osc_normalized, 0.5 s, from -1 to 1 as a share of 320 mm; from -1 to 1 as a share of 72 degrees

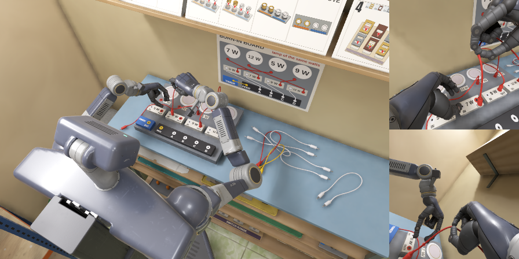R 550 133 240, 17 65 -74, 20 71 67, 0, tips 17 39 107, 19 52 109, 7 45 63, -10 43 56, -22 42 51. L 526 199 141, -2 -50 -87, -100 4 0, 24, tips 15 -27 125, 24 -67 125, 6 -66 125, -10 -40 66, -22 -39 59. Base. Camera -112 -419 1202, 44 33 -83, 47 -88 -9

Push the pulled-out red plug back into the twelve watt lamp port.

[0.000, 0.000, 0.000, 0.000, 0.000, 0.000, 1.00, 0.000, 0.000, 0.000, 0.000, 0.000, 0.000, 0.000, 0.000, 0.000, 0.000, 0.000, 0.000, 0.000, 0.000, 0.000, -0.065, -0.083, -0.015, 0.020, 0.125, 0.002, 0.49, 0.000, 0.000, 0.000, 0.000, 0.000, 0.000, 0.000, 0.000, 0.000, 0.000, 0.000, 0.000, 0.000, 0.000, 0.000, 0.000, 0.000, 0.000]
